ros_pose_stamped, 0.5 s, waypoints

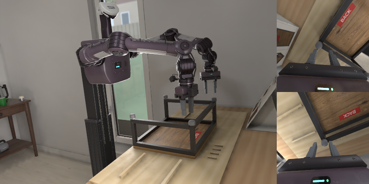R 633 -207 238, 0 0 -100, 31 95 0, 40. L 626 213 237, 0 0 -100, -87 -50 0, 40. Base. Camera 996 -1176 564, -53 83 -21, 85 52 -9
right_pose: {position: {x: 0.6331, y: -0.2074, z: 0.2380}, orientation: {x: -0.159, y: -0.987, z: 0.001, w: 0.002}}
right_gripper: {position: 0.0403}
left_pose: {position: {x: 0.6263, y: 0.2130, z: 0.2367}, orientation: {x: 0.865, y: -0.502, z: 0.000, w: 0.002}}
left_gripper: {position: 0.0405}
base: {forward: 0.0000, left: 0.0000, turn_left: 0.000}

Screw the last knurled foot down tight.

right_pose: {position: {x: 0.5366, y: -0.2088, z: 0.2552}, orientation: {x: 0.211, y: -0.977, z: -0.001, w: 0.002}}
left_pose: {position: {x: 0.5308, y: 0.2125, z: 0.2534}, orientation: {x: 0.987, y: -0.158, z: 0.000, w: -0.001}}
base: {forward: -0.0001, left: 0.0001, turn_left: 0.000}
